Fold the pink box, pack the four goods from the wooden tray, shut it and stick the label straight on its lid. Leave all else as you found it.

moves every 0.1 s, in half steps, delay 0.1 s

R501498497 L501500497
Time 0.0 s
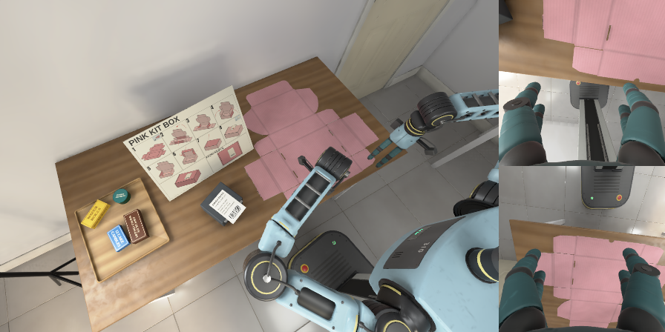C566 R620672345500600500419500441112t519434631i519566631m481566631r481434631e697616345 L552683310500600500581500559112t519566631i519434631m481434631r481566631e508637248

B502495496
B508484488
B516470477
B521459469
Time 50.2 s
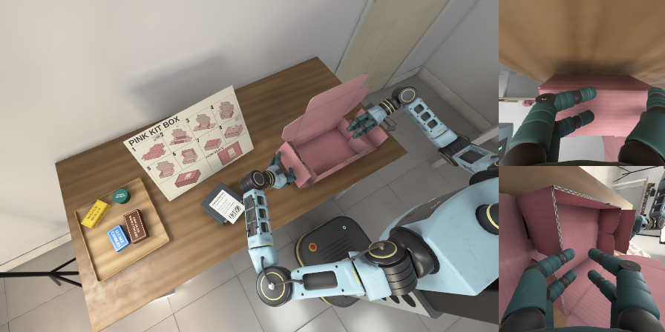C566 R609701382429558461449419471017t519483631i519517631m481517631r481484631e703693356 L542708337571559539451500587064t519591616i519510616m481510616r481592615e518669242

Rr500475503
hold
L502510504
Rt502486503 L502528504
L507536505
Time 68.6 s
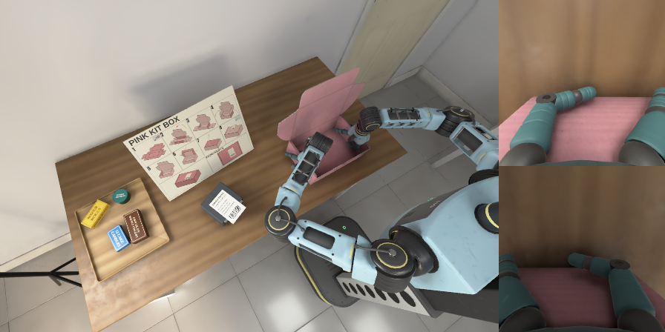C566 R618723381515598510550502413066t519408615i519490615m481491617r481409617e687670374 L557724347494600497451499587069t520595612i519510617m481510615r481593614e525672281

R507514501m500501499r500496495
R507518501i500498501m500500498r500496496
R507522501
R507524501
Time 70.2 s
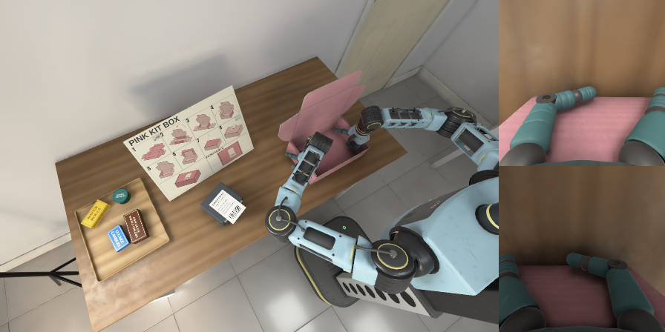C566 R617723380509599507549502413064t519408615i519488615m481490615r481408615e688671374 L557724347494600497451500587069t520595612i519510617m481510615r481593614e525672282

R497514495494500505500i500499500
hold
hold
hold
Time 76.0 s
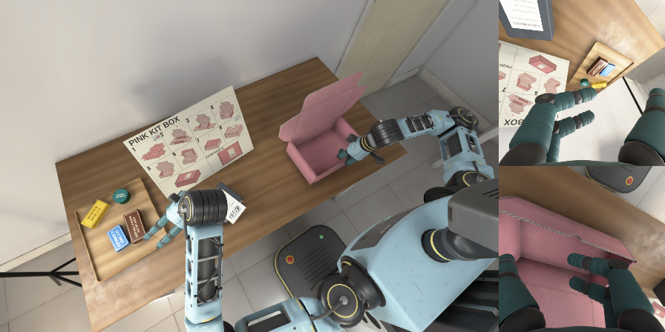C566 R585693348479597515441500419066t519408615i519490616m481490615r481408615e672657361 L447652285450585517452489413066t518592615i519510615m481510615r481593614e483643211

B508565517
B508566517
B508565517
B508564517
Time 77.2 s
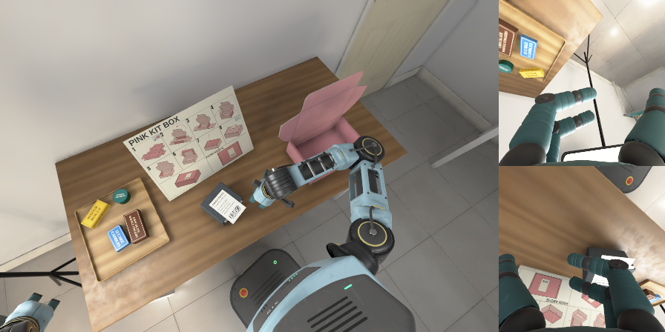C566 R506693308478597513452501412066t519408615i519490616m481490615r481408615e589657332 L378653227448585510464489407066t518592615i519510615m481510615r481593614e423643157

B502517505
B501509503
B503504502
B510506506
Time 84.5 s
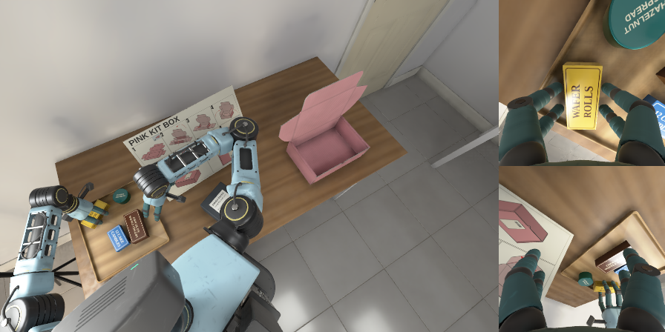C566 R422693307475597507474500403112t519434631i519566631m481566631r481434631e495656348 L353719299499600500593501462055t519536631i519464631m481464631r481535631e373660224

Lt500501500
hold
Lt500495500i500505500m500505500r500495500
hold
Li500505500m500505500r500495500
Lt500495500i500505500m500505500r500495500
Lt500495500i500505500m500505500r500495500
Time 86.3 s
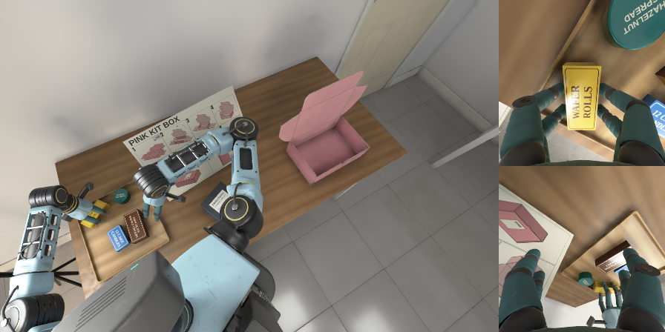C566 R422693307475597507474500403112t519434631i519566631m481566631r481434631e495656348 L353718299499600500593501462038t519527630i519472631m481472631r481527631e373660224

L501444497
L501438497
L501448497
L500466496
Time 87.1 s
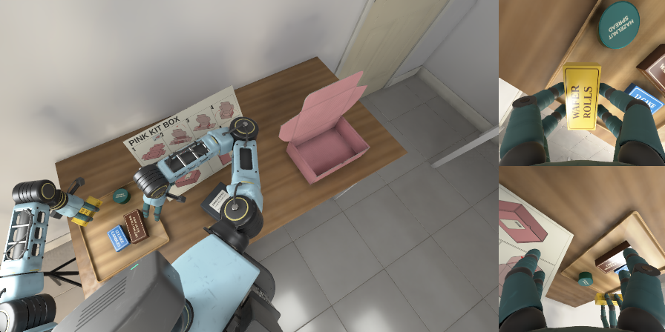C566 R422693307475597507474500403112t519434631i519566631m481566631r481434631e495656348 L353707299499600500593501462038t519527630i519472631m481472631r481527631e371655224

L503474488500506500500
R499498494500498500500 L507450474500516500500
R488496479501490497500 L514442438502540499500e458482436
R474494459501478493500 L523448400500564500500e447494399
R449496436503460488500 L526458370499582498500e445500373
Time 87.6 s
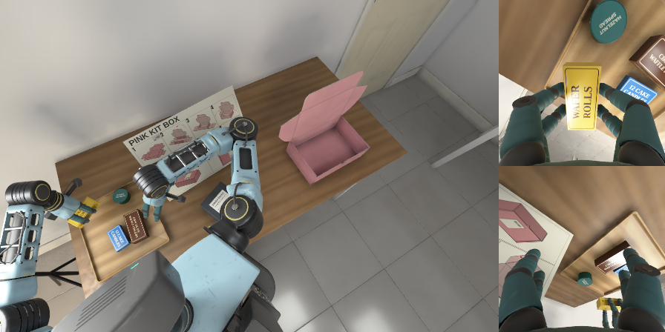C566 R422692306475597506475500403112t519434631i519566631m481566631r481434631e494656348 L354701295499600500589501455038t519527630i519472631m481472631r481527631e368654220

R427498418504446485500 L530462355499592498500e454500364
R398510409505432482500 L531464349497596499500
R378520408506422479500 L533464348497598499500
R362530409505416478500 L533464348497598499500
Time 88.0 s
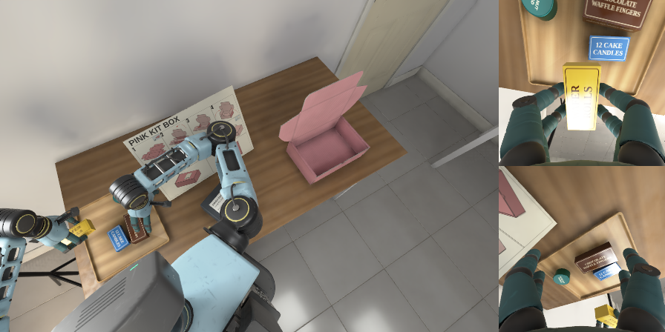C566 R411692295482598502502503400112t519434631i519566631m481566631r481434631e474658345 L358694274499600501558502418038t519527630i519472631m481472631r481527631e360654198

R359534415505416478500 L534464350497596499500
R374544428504426480500 L533466357496592500500
R397550443504438485500 L531470372496584500500
R433552463503460492500 L525476397495568498500
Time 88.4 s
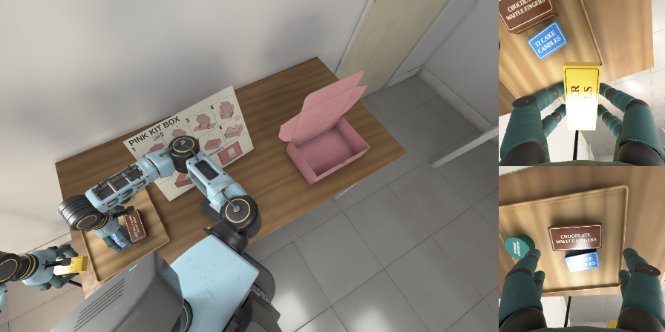C566 R389698281497600499547501412112t519434631i519566631m481566631r481434631e449657329 L363689250499600502508502400038t519527630i519472631m481472631r481527631e359652175

R464548482 L521482425496550497500
R487536495499492503500 L514488455496530497500
L508494480497516499500
R501510502
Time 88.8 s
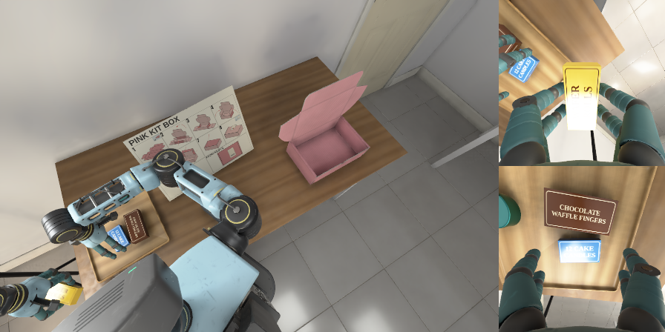C566 R380706276501600500562500421112t519434631i519566631m481566631r481434631e442659321 L366685235500600501476501403038t519527630i519472631m481472631r481527631e362650162

hold
hold
L504498498
hold
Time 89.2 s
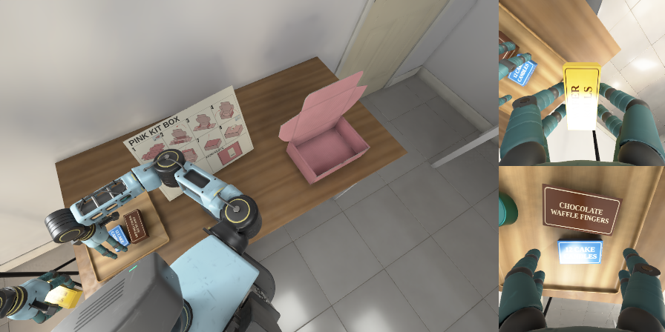C566 R380707276500600500562500421112t519434631i519566631m481566631r481434631e442660321 L366685234500600500473500404038t519527630i519472631m481472631r481527631e362650161

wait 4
L504498503
R504498503
L504498503
L504498503
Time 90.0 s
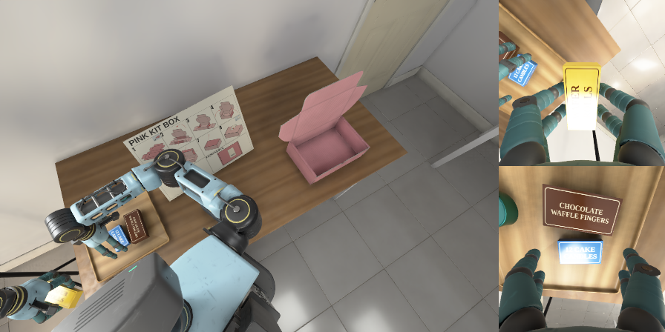C566 R380707277500600500562500421112t519434631i519566631m481566631r481434631e442660321 L366685235500600500473500404038t519527630i519472631m481472631r481527631e362650161

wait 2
R503500501
R503502501t500505500i500495500m500495500r500506500
R504514503
R502528504t500505500i500495500
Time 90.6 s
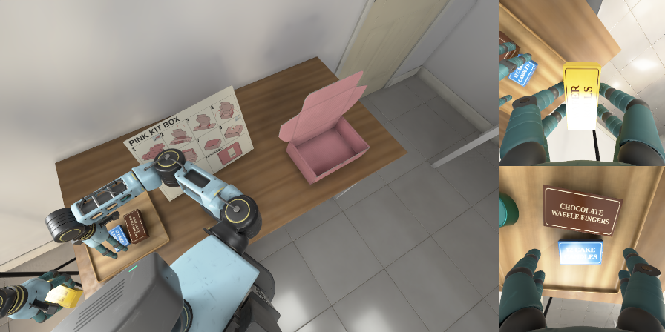C566 R380707277500600500562500421112t519435631i519565631m481565631r481435631e442660321 L366685235500600500473500404038t519527630i519472631m481472631r481527631e362650161

R503536505t500505500i500495500m500496500r500505500
R502540504i500496500m500496500
R504540503t500506501i500491502m500492502r500510502
R503538501t500501500i500498500m500498500r500501500
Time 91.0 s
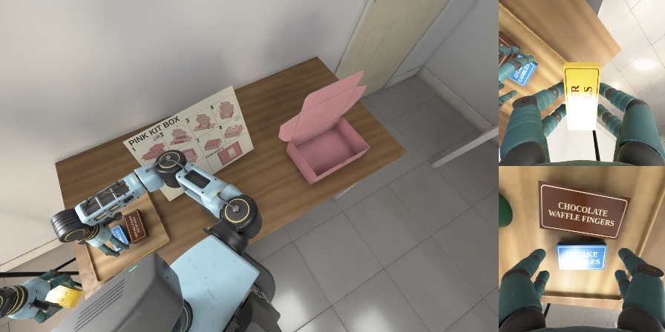C566 R380713277500600500562500421101t519442631i519559631m481559632r481442631e443662321 L366685235500600500473500404038t519527630i519472631m481472631r481527631e362650161

R503532501t500506501i500491502m500492502r500510502
R503526501t500499499i500502499m500502499r500497499
R503516501
R503508501
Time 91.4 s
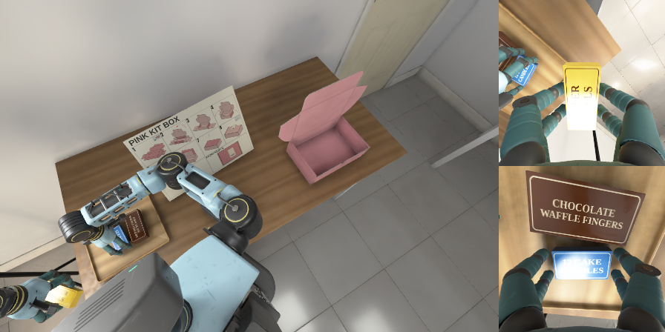C566 R380718277500600500562500421090t519446632i519553633m481553633r481448632e443664321 L366685235500600500473500404038t519527630i519472631m481472631r481527631e362650161

Rm500502499
hold
hold
Rt500506500i500496500m500496500r500505500
hold
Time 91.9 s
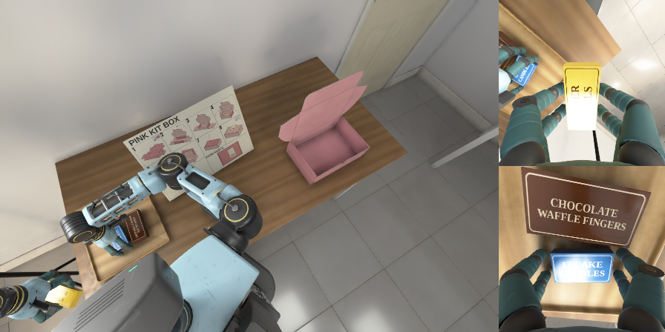C566 R380720278500600500562500421097t519443631i519557631m481557631r481443631e443665321 L366685235500600500473500404038t519527630i519472631m481472631r481527631e362650161

Rt500506500i500496500m500496500r500505500
Rt500506500i500496500m500496500r500505500
Rt500506500i500496500m500496500r500505500
Rt500506500i500496500m500496500r500505500
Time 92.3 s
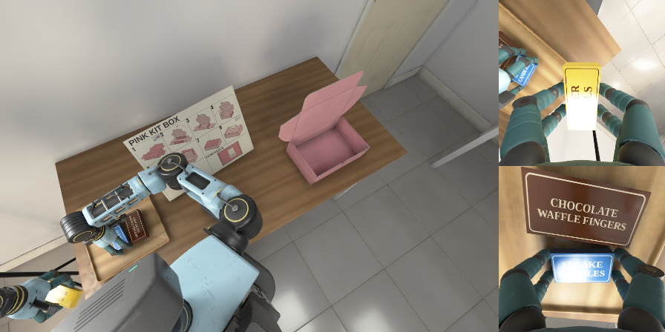C566 R380720278500600500562500421085t519451631i519552631m481552631r481449631e443665321 L366685235500600500473500404038t519527630i519472631m481472631r481527631e362650161

Rt500501500i500501500m500496500r500505500
Ri500501500m500501500r500505500
Rt500502500i500498500m500499500r500502500
Rt500506501i500491501m500493501r500506501
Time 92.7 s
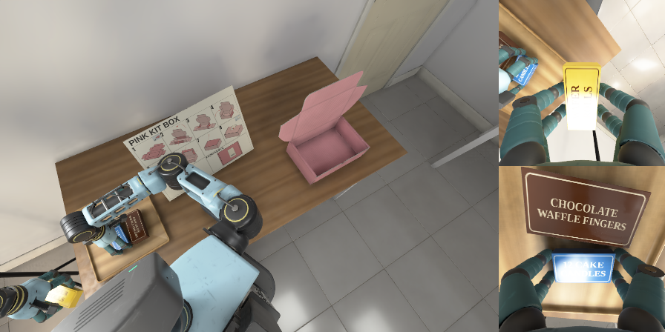C566 R380720278500600500562500421084t519453631i519552631m481551631r481453631e443665321 L366685235500600500473500404038t519527630i519472631m481472631r481527631e362650161

Rt500510501i500486501m500486501r500512501
Rt500511500i500484501m500484501r500515500
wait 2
R503494501
R503486501
R503472501
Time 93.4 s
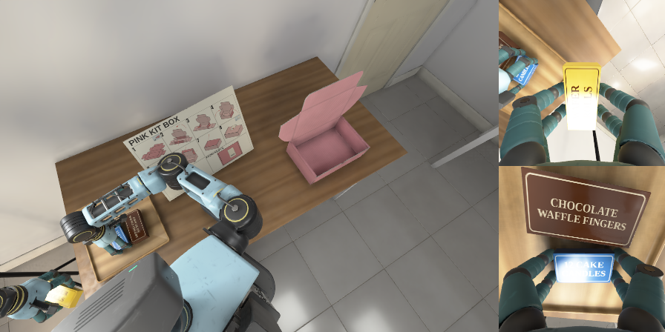C566 R380719278500600500562500421078t519456631i519550631m481549632r481456631e443665321 L366685235500600500473500404038t519527630i519472631m481472631r481527631e362650161

R502456499
R502444499
R502438499
R504448500
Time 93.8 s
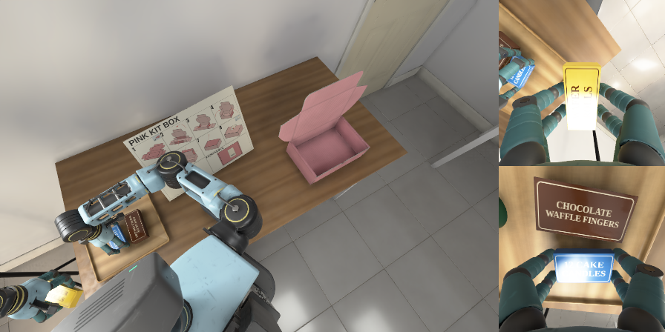C566 R380714277500600500562500421078t519456631i519550631m481549632r481456631e443663321 L366685235500600500473500404038t519527630i519472631m481472631r481527631e362650161

R503466501
R503484501502500499500
hold
hold
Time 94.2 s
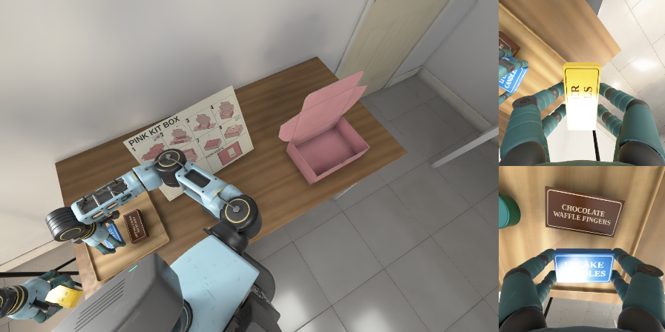C566 R380707277500600500562500421078t519456631i519550631m481549632r481456631e442660321 L366685235500600500473500404038t519527630i519472631m481472631r481527631e362650161

hold
R509476496500502500500
R516454488500510500500
R533442473500536500500e497480504
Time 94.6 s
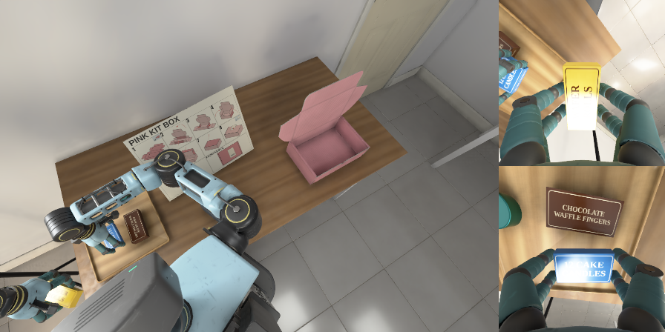C566 R380706277500600501562500421078t519456631i519550631m481549632r481456631e442659321 L366685235500600500473500404038t519527630i519472631m481472631r481527631e362650161

R550446456500562500500e499472507
R565454442500580500500e499468507
R571458435500588500500e498462505
R574462433500590500500e497460504
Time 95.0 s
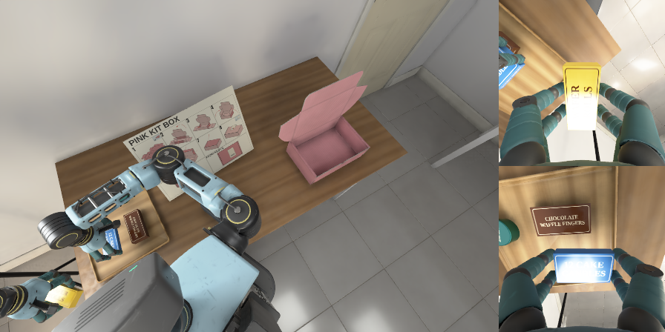C566 R386698271500600501538501407078t519456631i519550631m481549632r481456631e442655322 L366685235500600500473500404038t519527630i519472631m481472631r481527631e362651162

R573464436499588498500e495468498
R564470444499576498500e493466495
R551476458499560498500e494462496
R532486474499538498500 Le500496500
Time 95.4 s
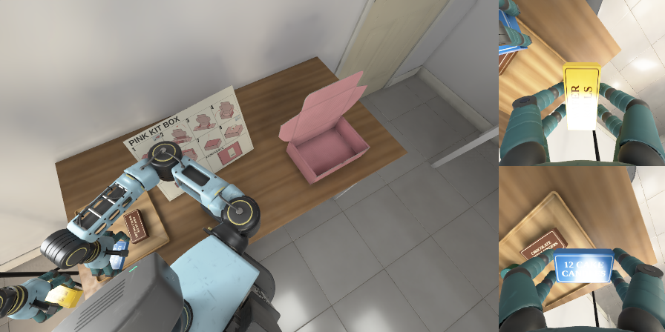C566 R397692261500600501490501400078t519456631i519550631m481549632r481456631e441649322 L366685235500600500473500404038t519527630i519472631m481472631r481527631e362650162

hold
hold
hold
Lt500493500
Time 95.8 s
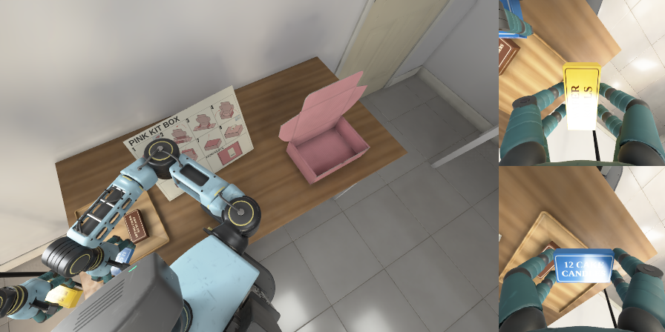C566 R401690257500600501474501403078t519456631i519550631m481549632r481456631e441645322 L366685235500600500473500404038t519527630i519472631m481472631r481527631e362650161

hold
B499498498
B498493493
B495485486
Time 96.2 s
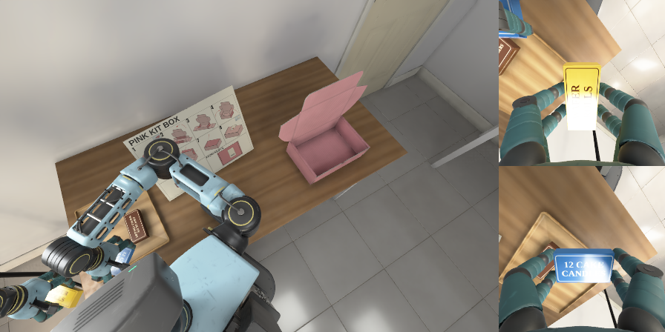C566 R401690257501600501474501404078t519456631i519550631m481549632r481456631e441645322 L366685235500600500473500404038t519527631i519472631m481473631r481527631e362650162

B492477479
B490469472
B488462465
B485456459
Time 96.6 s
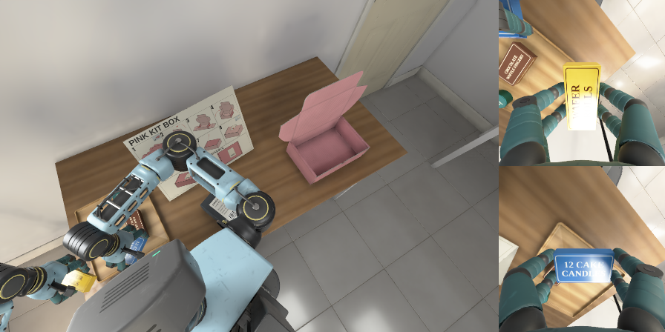C566 R411690268501600500468501405078t519456631i519550631m481549632r481456631e455645330 L375685247500600500467500406038t519527631i519472631m481473631r481527631e367650175

B482451454
B480446450
B479441446
B478438443
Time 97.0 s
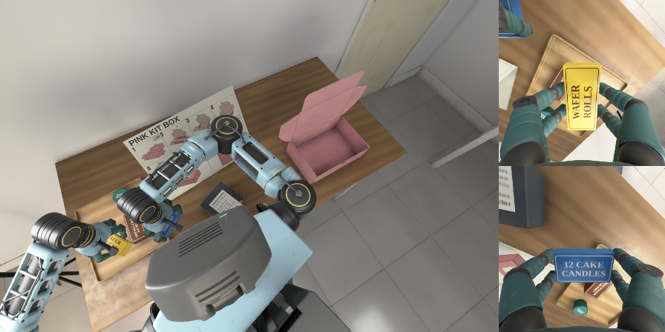C566 R437690288501600500455501411078t519456631i519550631m481549632r481456631e489645344 L399685273500600500454500411038t519527631i519472631m481473631r481527631e380650202

R504498500 B477436440
B476435439
R503498496501500502500 B476435439
B476435439
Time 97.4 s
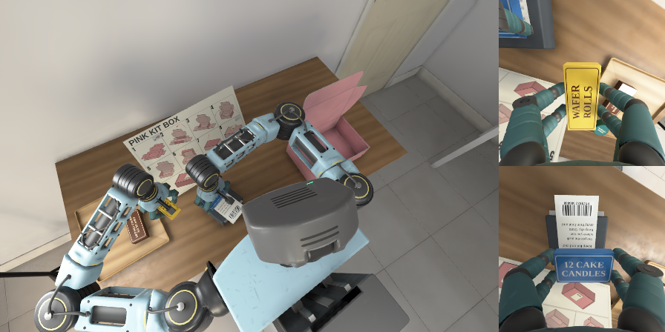C566 R475690310501600500440500420078t519456631i519550631m481549632r481456631e536645355 L435685303500600500439500421038t519527631i519472631m481473631r481527631e403650236

B476437440
B477439443
B479442446
B481446450
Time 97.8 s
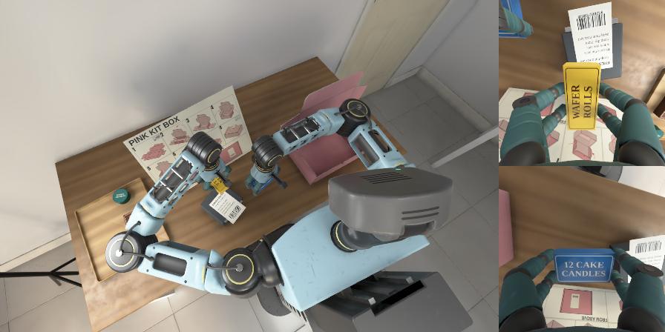C566 R517690324500600500426500433078t519456631i519550631m481549632r481456631e584645358 L475685324500600500425500433038t519527631i519472631m481473631r481527631e432650264

B483452455
B485458461
B488464466
B490470472
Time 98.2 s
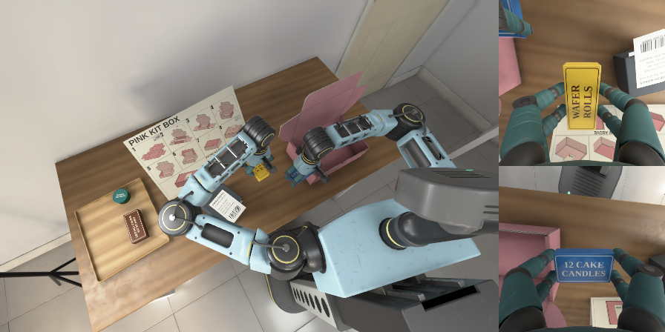C566 R550690330500600500417500444078t519456631i519550631m481549632r481456631e622645354 L509685336499600500417500445038t519527631i519472631m481473631r481527631e458650282

B493477479
B495486487
B498494494
hold
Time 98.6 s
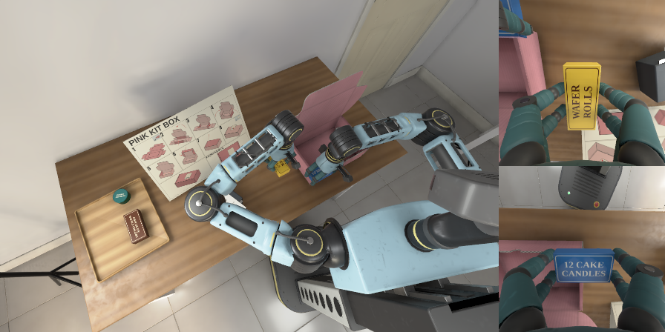C566 R567690331500600500414500449078t519456631i519550631m481549632r481456631e639645350 L526685340499600500413499450038t519527631i519472631m481473631r481527631e471650290

hold
hold
Lt500492498
hold
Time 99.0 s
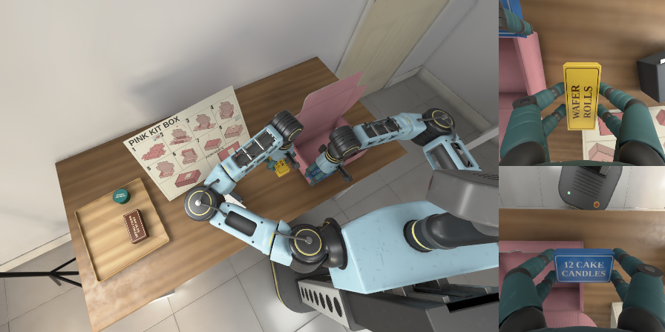C566 R566690331500600500414501450078t519456631i519550631m481549632r481456631e639645350 L525685340500600500413500450038t519527631i519472631m481473631r481527631e471650290

hold
hold
R511490517
R524480540
